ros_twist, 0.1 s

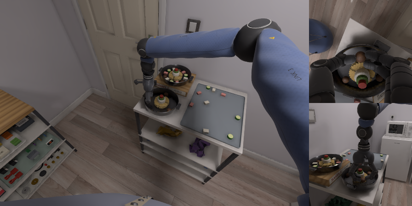R 727 271 64, 0 1 -100, 96 28 0, 20, tips 0 -23 159, 15 21 160, -15 19 160. Camera 132 25 737, 63 22 -75, 32 -95 0

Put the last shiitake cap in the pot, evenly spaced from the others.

twist: {linear: {x: 0.003, y: 0.001, z: -0.065}, angular: {x: 0.74, y: 0.28, z: 0.02}}
gripper: {position: 0.006}
thumb: {thumb_x: 0.000, thumb_y: 0.000, thumb_z: 0.000}
index: {index_x: 0.000, index_y: -0.014, index_z: -0.004}
middle: {middle_x: 0.000, middle_y: 0.000, middle_z: 0.000}
